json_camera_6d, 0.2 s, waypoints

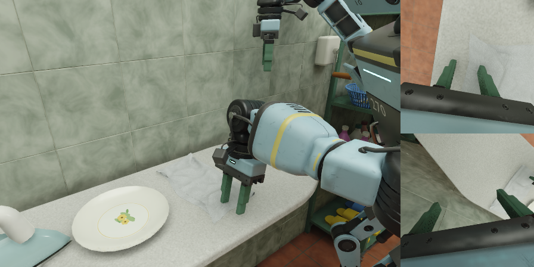R 199 -210 761, 3 92 40, -19 39 -90, 110. L 76 162 591, -13 96 25, -59 -28 76, 43. Camera 1287, -3 -92 -40
{"right": {"position": [0.199, -0.210, 0.761], "rotation": [0.982, 0.047, -0.185, -0.189, 0.395, -0.899], "gripper": 0.110}, "left": {"position": [0.076, 0.162, 0.591], "rotation": [-0.797, 0.053, -0.602, -0.591, -0.277, 0.758], "gripper": 0.043}}

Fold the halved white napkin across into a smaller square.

{"right": {"position": [0.200, -0.210, 0.761], "rotation": [0.982, 0.047, -0.185, -0.189, 0.395, -0.899], "gripper": 0.110}, "left": {"position": [0.077, 0.170, 0.586], "rotation": [-0.804, 0.045, -0.593, -0.587, -0.219, 0.780], "gripper": 0.043}}
